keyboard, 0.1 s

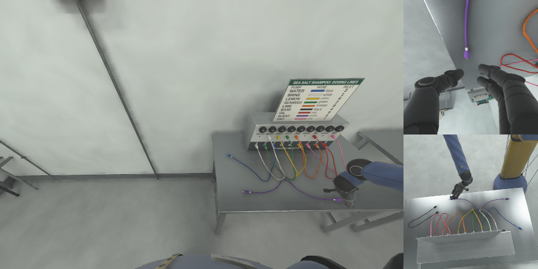R 823 795 335, 63 77 13, 8 -23 97, 28, tips 0 -26 177, 15 24 178, -15 25 178. Base. Camera 1746, 0 68 73, 100 1 0

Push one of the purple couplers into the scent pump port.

> d3 e3 l2 x1
